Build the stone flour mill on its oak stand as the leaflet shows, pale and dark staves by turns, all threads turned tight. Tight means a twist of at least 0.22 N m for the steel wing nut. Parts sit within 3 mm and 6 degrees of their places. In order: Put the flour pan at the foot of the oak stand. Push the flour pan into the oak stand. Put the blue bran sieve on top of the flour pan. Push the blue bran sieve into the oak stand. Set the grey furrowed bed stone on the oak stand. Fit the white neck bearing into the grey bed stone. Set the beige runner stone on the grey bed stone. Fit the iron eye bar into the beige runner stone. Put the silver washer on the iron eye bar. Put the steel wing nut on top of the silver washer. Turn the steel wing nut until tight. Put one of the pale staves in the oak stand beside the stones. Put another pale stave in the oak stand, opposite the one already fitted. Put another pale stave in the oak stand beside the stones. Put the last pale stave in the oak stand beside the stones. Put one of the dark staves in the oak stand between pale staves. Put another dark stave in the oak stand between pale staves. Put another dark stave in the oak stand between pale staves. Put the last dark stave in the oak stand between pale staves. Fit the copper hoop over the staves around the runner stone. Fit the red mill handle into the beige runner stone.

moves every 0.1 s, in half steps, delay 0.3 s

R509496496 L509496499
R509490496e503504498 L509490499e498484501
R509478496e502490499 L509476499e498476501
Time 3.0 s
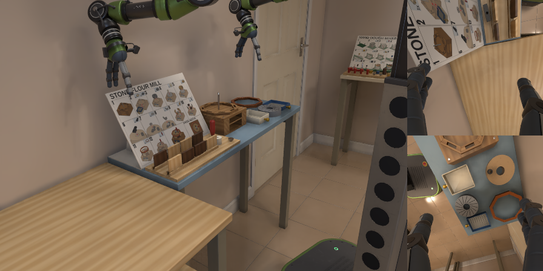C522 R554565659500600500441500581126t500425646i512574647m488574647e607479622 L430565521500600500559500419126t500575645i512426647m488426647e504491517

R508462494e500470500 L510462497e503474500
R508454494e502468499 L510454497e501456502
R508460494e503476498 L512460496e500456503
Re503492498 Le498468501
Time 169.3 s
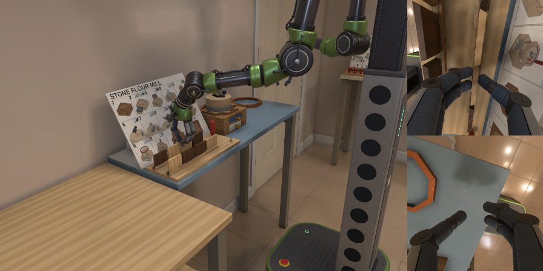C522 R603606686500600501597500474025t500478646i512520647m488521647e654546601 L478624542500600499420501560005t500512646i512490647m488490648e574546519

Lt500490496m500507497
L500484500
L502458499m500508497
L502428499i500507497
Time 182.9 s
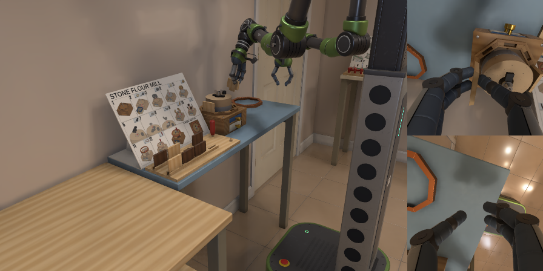C522 R603606686500600500597500474025t500478646i512520647m488521647e654547601 L536590634491599506437499423003t500511645i512491647m488490646e573533563

L498538494
hold
hold
hold
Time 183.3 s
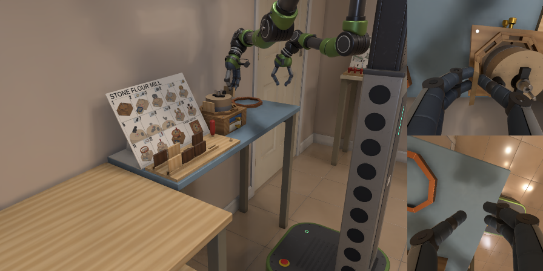C522 R603606686500600500597500474025t500478646i512520647m488521647e654546601 L532600638494600493438491422003t500511645i512491647m488490646e569525574

hold
hold
hold
hold
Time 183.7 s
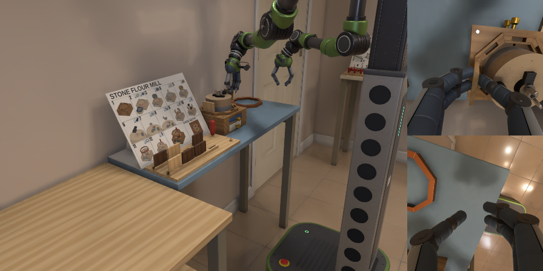C522 R603606686500600500597500474025t500478646i512520647m488521647e654547601 L532601638494600494439492422003t500511645i512491647m488490646e569525574

L498498494
hold
L499498496
hold
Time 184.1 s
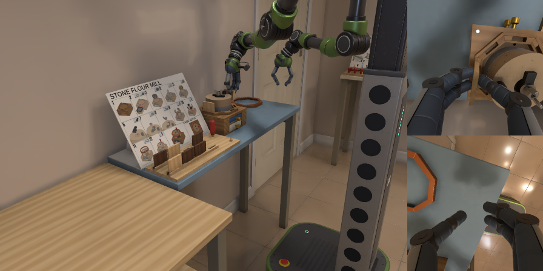C522 R603606686500600500597500474025t500478646i512520647m488521647e654547601 L532601638494600494439492421003t500511645i512491647m488490646e569525574

hold
L500502493500494500500
L497506490500490500500
L497510490500490500500
L497510492
L499510496500496500500
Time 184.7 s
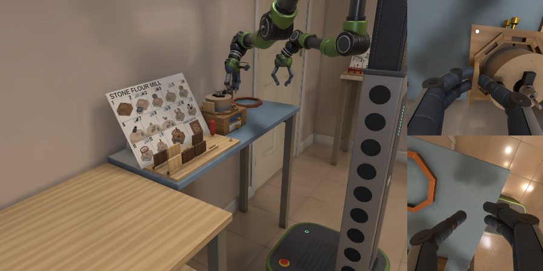C522 R603606686500600500597500474025t500478646i512520647m488521647e654547601 L532602637494600494440491420003t500511645i512491647m488490646e569525574

L500510497
hold
hold
hold
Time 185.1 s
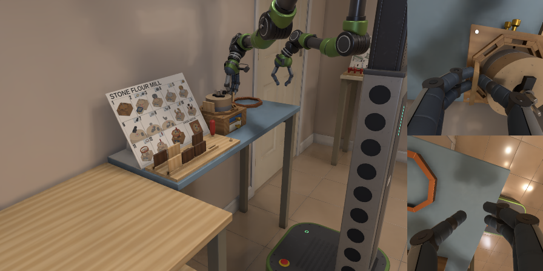C522 R603606686500600500597500474025t500478646i512520647m488521647e654547601 L531604636495600493443491418003t500511645i512491647m488490646e568524575

hold
Lt500496498i500504498m500504498
L502498499t500501500i500501500m500501500
Lt500501500i500498500m500498500
L503496500t500502500i500497500m500497500
L503494498t500502500i500497500m500497500
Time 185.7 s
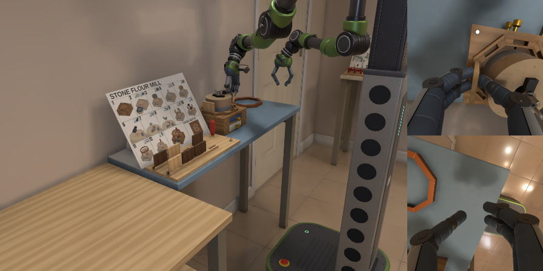C522 R603606686500600500597500474025t500478646i512520647m488521647e654547601 L531604637495600493443491418004t500511645i512491647m488490646e568524576

L501490494
L499484488i500497500
L497476482503500500500
L500460476508500501500
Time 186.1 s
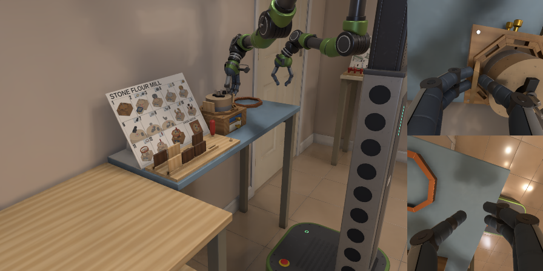C522 R603606686500600500597500474025t500478646i512520647m488521647e654547601 L532604637495600493443491418010t500514645i512488647m488487647e568524576

L500446466518494504500t500504500i500496500m500496500
L499456437536476509500i500497500
L496478405553454512500m500497500
L490500379564426511500
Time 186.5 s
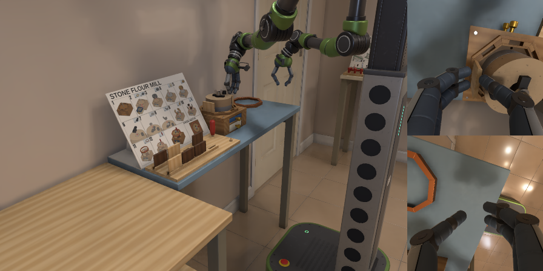C522 R603606686500600500597500474025t500478646i512520647m488521647e654547601 L531600635494600496443493418012t500515645i512485647m488486647e570530568

L480508369567402504500
L471512373561382496500
L465512385552374487500
L459512397544368479500
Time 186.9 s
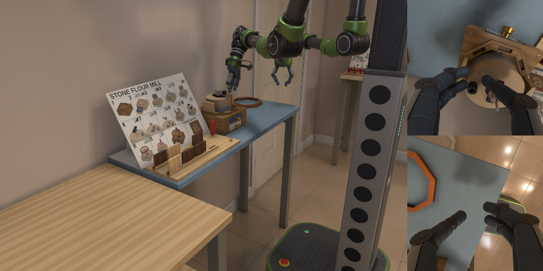C522 R603606686500600500597500474025t500478646i512520647m488521647e654547601 L530596621486597521467516407019t500518645i512483647m488482647e576543541

L454512405536368474500
L451512410528366470500
L448512409522368465500
L446512406515366460500
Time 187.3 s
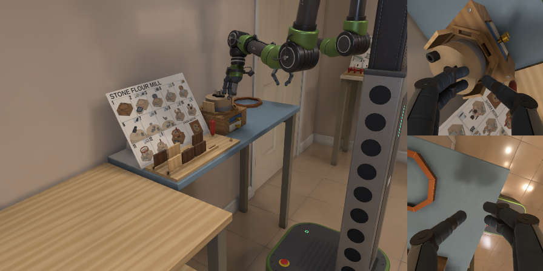C522 R603606686500600500597500474025t500478646i512520647m488521647e654547601 L524598603471589534535543417019t500518645i512483647m488482647e580546525

L442512401509366457500
L437512398504368453500
L431514392497368451500
L424514387495368452500
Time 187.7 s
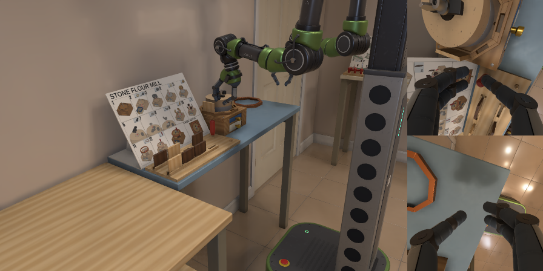C522 R603606686500600500597500474025t500478646i512520647m488521647e654547601 L515600588468592522588538471019t500518645i512483647m488482647e580546522

L421516382495368455500
L417516383497366465500
L417516387502362479500
L416516393504358492500
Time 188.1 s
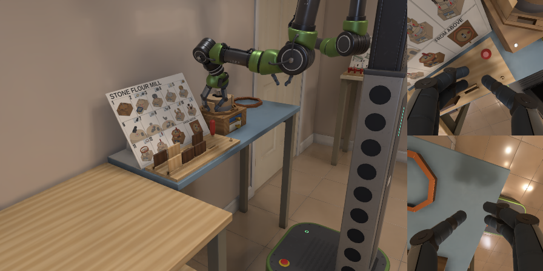C522 R603606686500600500597500474025t500478646i512520647m488521647e654547601 L504603570485599503590512542019t500518645i512483647m488482647e572545523

L415516398504356499500
L412516401504356502500
L410516402501356502500
L411516406501360502500
